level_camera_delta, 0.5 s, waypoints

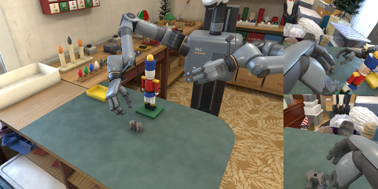R -76 501 726, 51 80 -32, -53 0 -85, 37, tips 17 20 123, 26 73 124, 6 73 125, -13 40 67. L 196 358 755, -66 53 53, 64 1 77, 36, tips 17 -20 123, 26 -73 125, 6 -73 124, -13 -41 66. Camera 604, -1 51 86, 100 1 0

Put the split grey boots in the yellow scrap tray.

R502522497499499497500t500501500i500499500m500500500r500500500 L500500500500500500499t500501500i500501500m500500500r500500499
